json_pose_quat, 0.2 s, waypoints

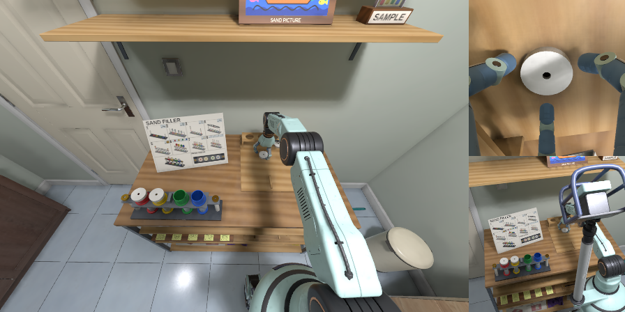R 687 25 37, 0 0 -100, -73 68 0, 70, tips 0 -43 147, 37 22 147, -37 21 147. Base. Head 0 50. Camera 45 210 768, 64 0 -76, 0 -100 0
{"arm": {"position": [0.687, 0.025, 0.037], "rotation": [0.000, 0.400, -0.917, -0.002], "gripper": 0.070, "thumb": [0.000, -0.043, 0.147], "index": [0.037, 0.022, 0.147], "middle": [-0.037, 0.021, 0.147]}, "base": [0.000, 0.000, 0.000], "head": [0.000, 0.871]}

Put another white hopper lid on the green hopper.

{"arm": {"position": [0.687, 0.025, 0.024], "rotation": [-0.001, 0.400, -0.916, -0.001], "thumb": [0.000, -0.044, 0.147], "index": [0.038, 0.022, 0.147], "middle": [-0.037, 0.022, 0.146]}, "head": [-0.003, 0.870]}
